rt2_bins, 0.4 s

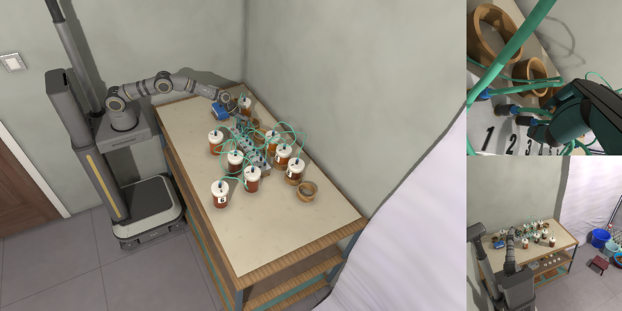R 642 -283 88, -15 -36 -92, 91 -42 1, 11, tips 13 23 105, 13 56 105, 5 37 62. Base. Camera 58 -1353 1187, 30 61 -73, 90 -43 0

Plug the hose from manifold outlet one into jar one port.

0 123 142 159 128 128 128 214 128 128 128 128 128 128 128 128 128 128 128 128
